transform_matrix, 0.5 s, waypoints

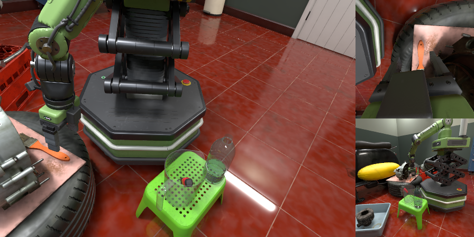R 343 -219 314, 3 -13 -99, 95 -30 7, 77. Camera 776 16 798, -73 14 -67, 8 99 12
matrix: 0.307 0.951 0.031 0.343 0.944 -0.301 -0.135 -0.219 -0.119 0.071 -0.990 0.314; gripper: 0.077

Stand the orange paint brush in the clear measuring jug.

matrix: 0.323 0.945 0.059 0.349 0.939 -0.311 -0.148 -0.227 -0.122 0.103 -0.987 0.259; gripper: 0.067
